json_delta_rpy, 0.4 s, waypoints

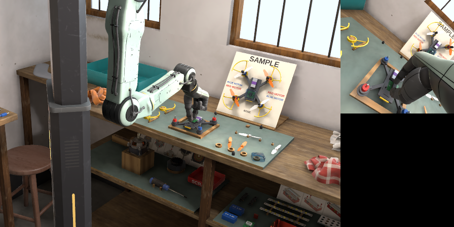R 413 276 74, 3 3 -100, 76 65 4, 4, tips 20 40 148, 21 72 151, 8 54 78, -14 51 69. Base. Camera -202 -1378 838, 27 88 -40, 96 -27 6

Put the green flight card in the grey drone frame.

{"arm": {"position": {"x": -3.8, "y": 1.1, "z": -6.0}, "rotation": {"roll": 0.2, "pitch": 0.4, "yaw": 0.1}, "grip": 0.00, "thumb": {"thumb_x": 0.8, "thumb_y": 7.0, "thumb_z": -1.8}, "index": {"index_x": 0.8, "index_y": -6.4, "index_z": -1.7}, "middle": {"middle_x": 0.0, "middle_y": 0.1, "middle_z": 0.0}, "ring": {"ring_x": 0.0, "ring_y": 0.1, "ring_z": 0.0}}}
